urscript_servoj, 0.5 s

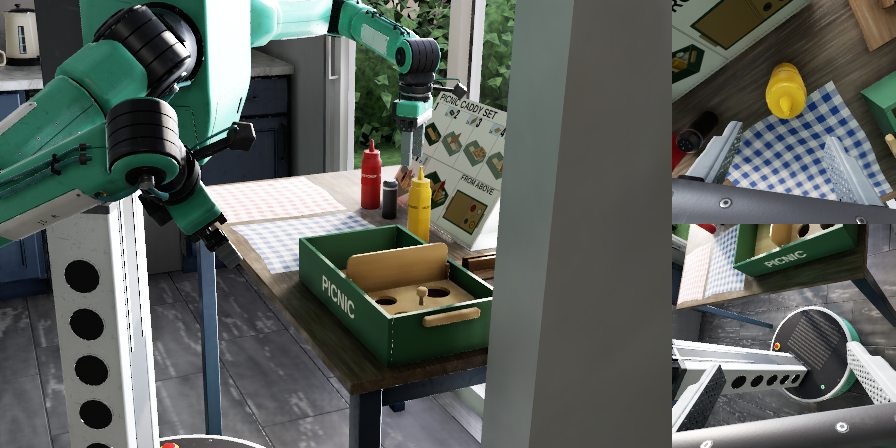R joints -47 44 71 125 124 -109 -25, 218 -465 293, 10 74 -66, 62 -57 -54, 110. L joints 88 64 -99 124 84 -82 45, 459 292 193, -2 0 -100, -26 -96 0, 74. Torso joints 705. Base. Camera 477 -1405 630, -10 94 -33, 99 11 1
servoj([-0.8234, 0.7613, 1.2323, 2.1804, 2.1569, -1.9082, -0.4349]) # right
rq_move(0) # right
servoj([1.5417, 1.1139, -1.7268, 2.1592, 1.4709, -1.4361, 0.7849]) # left
rq_move(84) # left
set_torso([0.705])
set_base([0.000, 0.000, 0.0000])

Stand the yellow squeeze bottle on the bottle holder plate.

servoj([-0.8238, 0.7648, 1.2394, 2.1808, 2.1642, -1.9103, -0.4289]) # right
servoj([1.4762, 1.0472, -1.7972, 2.0594, 1.3915, -1.3321, 0.7711]) # left
set_torso([0.702])
set_base([0.000, 0.000, -0.0002])
